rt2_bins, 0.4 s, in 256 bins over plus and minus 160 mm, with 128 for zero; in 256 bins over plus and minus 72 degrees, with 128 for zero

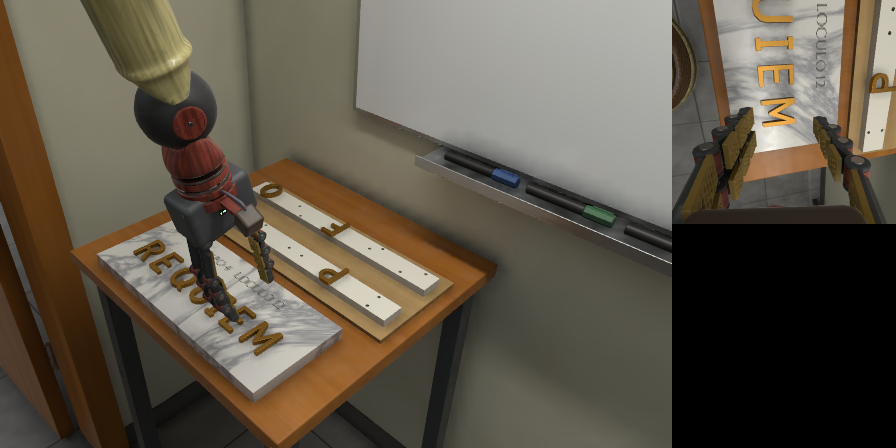R 492 -190 122, 21 -8 -97, 94 -26 22, 61. Camera 16 -576 633, 73 38 -56, 48 -88 2

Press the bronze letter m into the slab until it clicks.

0 125 135 141 124 116 129 26
